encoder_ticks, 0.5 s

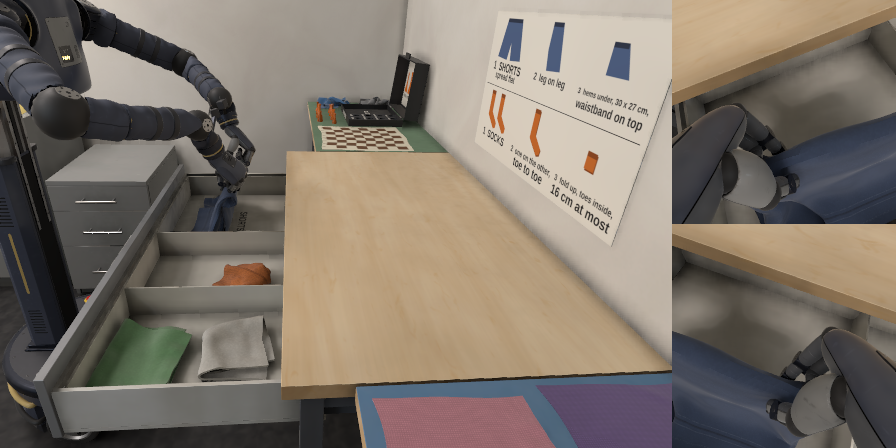R joints 59 43 -84 96 56 -51 71, 527 -117 147, -27 38 -88, 95 -3 -30, 3, tips 15 32 124, 16 56 126, 7 45 63, -10 43 56, -22 42 51. L joints 62 31 -88 92 53 -54 79, 529 33 147, -28 -38 -88, -95 -1 31, 2, tips 14 -35 124, 16 -57 125, 7 -45 63, -10 -43 56, -22 -42 51. Torso joints 761. Base. Camera 715 -1291 624, 9 89 -45, 100 -8 4
2717,2539,1091,3143,2686,1464,2859,3,15,32,124,16,56,126,7,45,63,-10,43,56,-22,42,51,2751,2405,1049,3096,2648,1436,2944,2,14,-35,124,16,-57,125,7,-45,63,-10,-43,56,-22,-42,51,761,0,0,2048

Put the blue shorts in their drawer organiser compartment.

2706,2492,1090,3039,2707,1506,2802,0,17,51,118,19,37,117,7,45,63,-10,43,56,-21,41,51,2746,2367,1036,2994,2671,1489,2892,0,17,-54,118,19,-40,118,6,-45,63,-10,-43,56,-21,-42,51,761,0,0,2048
